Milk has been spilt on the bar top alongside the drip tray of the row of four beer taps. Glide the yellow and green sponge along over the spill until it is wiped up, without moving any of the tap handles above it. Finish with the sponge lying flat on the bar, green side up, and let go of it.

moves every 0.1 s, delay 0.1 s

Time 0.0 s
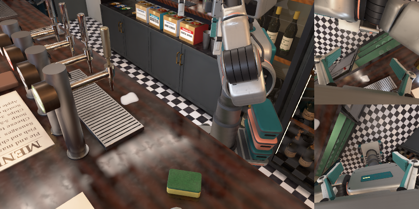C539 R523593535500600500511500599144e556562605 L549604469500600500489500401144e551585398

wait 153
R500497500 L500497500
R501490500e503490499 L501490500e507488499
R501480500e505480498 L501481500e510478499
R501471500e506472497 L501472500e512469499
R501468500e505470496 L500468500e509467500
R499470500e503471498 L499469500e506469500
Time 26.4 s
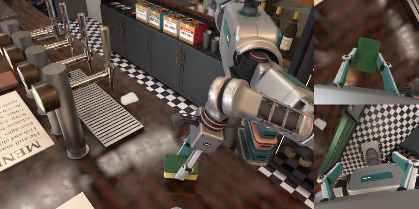C539 R523576535500600500511500599144e557545605 L510645368466594502507500600060e605624371

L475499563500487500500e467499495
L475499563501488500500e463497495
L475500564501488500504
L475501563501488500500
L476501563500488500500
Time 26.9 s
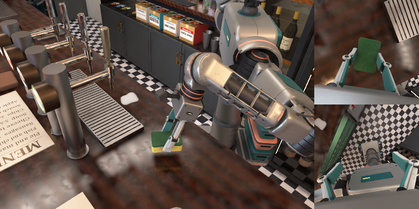C539 R523576535500600500511500599144e557545605 L499645395466594495488500599055e590622369

L476500563500488500500
L476500564500488501500
L475500564501487501500
L475503564501487500500
L476506563501487500500e431487521
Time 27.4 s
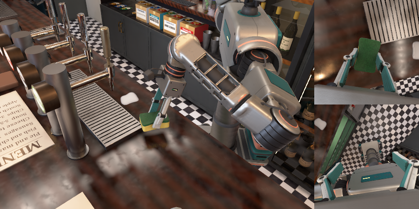C539 R523576535500600500511500599144e557545605 L491645418467594490472501596055e565618372

L477511560500488500500
L478513556500489501500
L482513546500491501500
L487511535501493500500
L492507522501496500500
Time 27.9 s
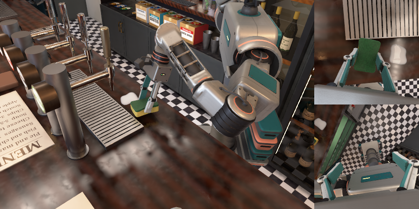C539 R523576536500600500511500599144e557544605 L482649441469594485458501591055e542615382

hold
hold
hold
hold
hold
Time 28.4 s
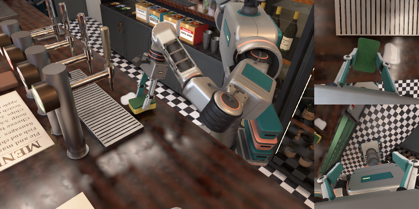C539 R523576535500600500511500599144e557544605 L481651445469594485455500589055e539615384

hold
hold
hold
hold
hold
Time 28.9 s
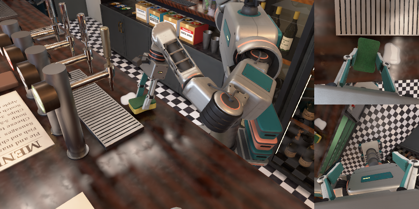C539 R523576535500600500511500599144e557544605 L481651445469594485455500589055e539615384

hold
hold
hold
hold
hold
